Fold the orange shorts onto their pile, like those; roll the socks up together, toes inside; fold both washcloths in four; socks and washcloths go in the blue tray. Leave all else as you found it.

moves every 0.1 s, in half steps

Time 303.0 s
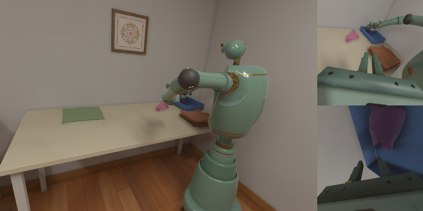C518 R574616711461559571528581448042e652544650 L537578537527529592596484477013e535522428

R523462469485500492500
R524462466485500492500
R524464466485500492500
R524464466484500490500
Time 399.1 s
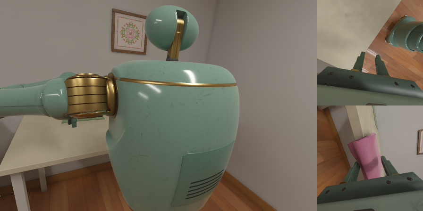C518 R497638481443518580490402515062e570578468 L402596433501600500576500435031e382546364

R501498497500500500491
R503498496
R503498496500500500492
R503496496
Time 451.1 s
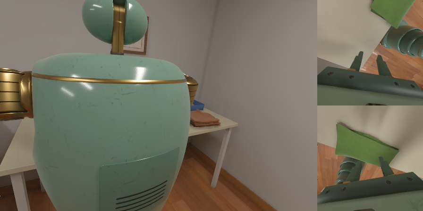C518 R439605474504600493548504588050e503521469 L379603434506600493574491434040e352554370

R479490479508530498500 L470486470504488503500
R476490478506530499500 L469486468504488503500
R476488478506530499500 L469486468504490505500
R478488477508530498500 L470486470503490505500
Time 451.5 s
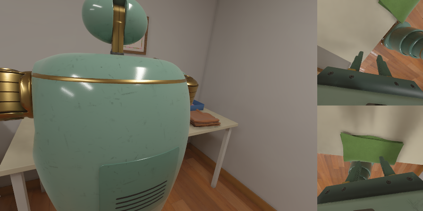C518 R435603470504600497565499576053e498517467 L373600428504600496579495440040e347551362

R479488479508530498500 L469486468502490504500
R479490479508530498503 L467486469504490503500e487496460
R476490478508532498500 L467488469504490505500
R479490479508530498500 L470488470504490505500
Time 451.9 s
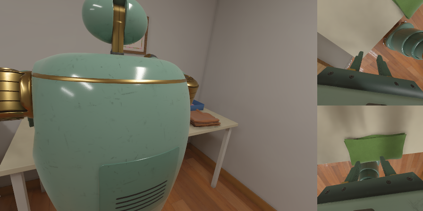C518 R429601465506600503583494556056e491512464 L365597420501600500585499447040e344550353

R486492489504518500500 L481490480
R496496495
hold
R502500499500500500500
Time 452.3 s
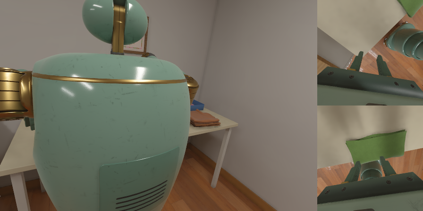C518 R428600464506600504586493551056e489511462 L363596419500600500585500448040e343549350

hold
hold
R488520490
R475540481501502497500e470542493
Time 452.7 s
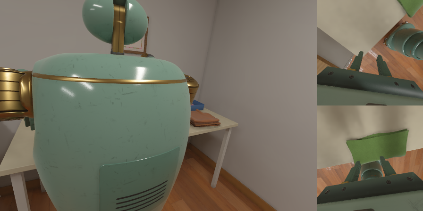C518 R427602463506600504586493551056e487512462 L363596419500600500585500448040e343549350

R469548477503502496500 L500500500500498500500
R469548477503502496500
R472548478
R472546478504502498500
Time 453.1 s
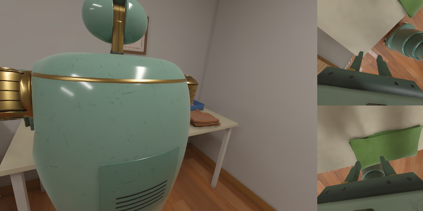C518 R419614458509599505586490549056e478522458 L363596419500600500586500449040e343548350

R471548477503502496500
R471546477e472558478
R471546477502500499500e476562478
R474546479504502498500e476562474
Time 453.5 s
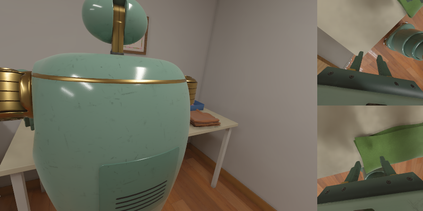C518 R413624453512599506586487549056e471534452 L363596419500600500586500449040e343549350

R482544486e484552477
R494542496
R500538500
R502536499e505540491 L502500499
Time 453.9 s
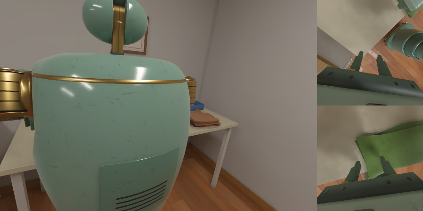C518 R411632452513599507587486548056e468544448 L363596419500600500586500449040e343549350

R500526500
R500516500
R500510500
R503510501
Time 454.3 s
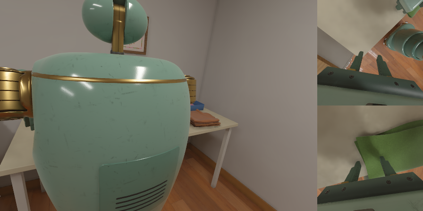C518 R411637452512599507587486548056e469549447 L363596419500600500586500449040e343548350

hold
R502506499
hold
hold
R503506501501500497496
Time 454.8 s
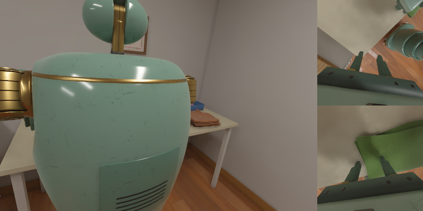C518 R411637452511599507587487548056e469549447 L363596419500600500586500449040e343548350

R505506502501500497492
R508504503501500497500
R509504505502500495495
R509504505
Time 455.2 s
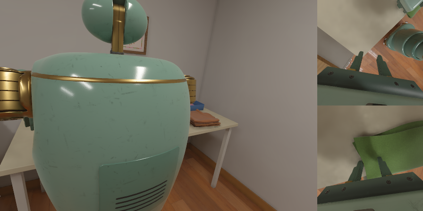C518 R412637452513599507586485548043e469549447 L363596419500600500586500449040e343548350

R508504503502500495496
R511504504
R511504504502500495495
R512504505504500494500
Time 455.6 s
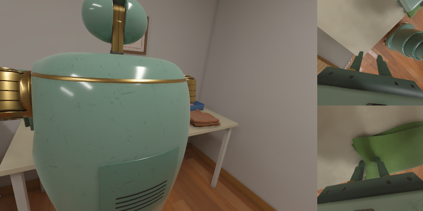C518 R412637452515599508586483548035e468549446 L363596419500600500586500449040e343548350

R509504505504500494496
R512504505504500494500
R509504505504500494495
R509506505505500491500
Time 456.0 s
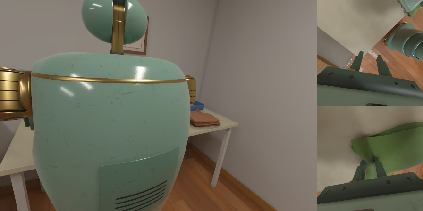C518 R414637453518598511585479547027e467549445 L363596419500600500586500449040e343548350

R508504503505500491496
R511506504505500491500e497516490
R509504505505500491495e497520488
R512506505505500488500e491520482
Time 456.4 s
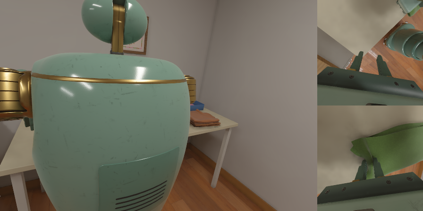C518 R414637453523596513584474547019e466551443 L363596419500600500586500449040e343549350

R509506505505500488496e489516477
R512506505505500491500e490512485
R510504506504500494492e495508489
R512506505502500495492
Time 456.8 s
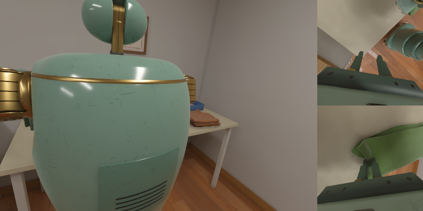C518 R415637454529594516582467546011e464553439 L363596419500600500586500449040e343549350

R508504503501500497494
R505504502502502499494
R505504502500502500495
R504504500499500498495
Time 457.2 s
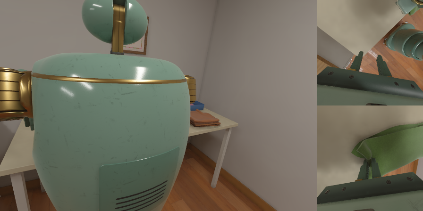C518 R415637454529594517582466545010e464553439 L363596419500600500586500449040e343549350

R503504501499500498495
R503504501
hold
hold
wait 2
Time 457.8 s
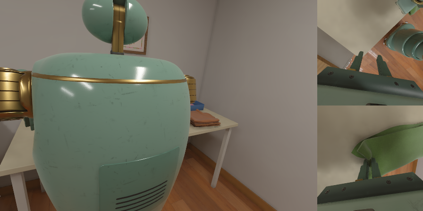C518 R416637454530594517582466546010e464554439 L363596419500600500586500449040e343549350

R506490504499500503500
R511474504498500505500
R512464505496500506500
R511464504495500507500
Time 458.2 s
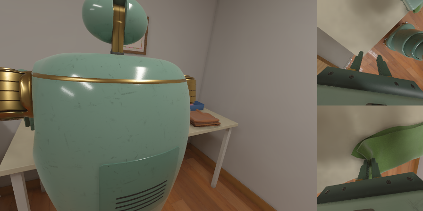C518 R417632455527595516583469546009e468549445 L363596419500600500586500449040e343549350

R512468505494502510500
R516470510494500510500
R518470509492500511500
R518470509493500512500
